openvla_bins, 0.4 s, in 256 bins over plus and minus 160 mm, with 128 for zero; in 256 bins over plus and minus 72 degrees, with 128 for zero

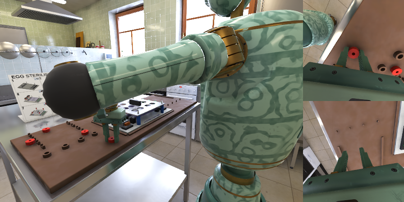R 139 -138 1117, 3 97 26, -60 22 -77, 34. L -154 147 583, 2 97 25, -97 -4 23, 29. Base. Camera 323, -3 -97 -26

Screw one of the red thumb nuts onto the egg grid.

128 128 128 128 128 128 78 132 96 126 127 98 120 44 128 128 128
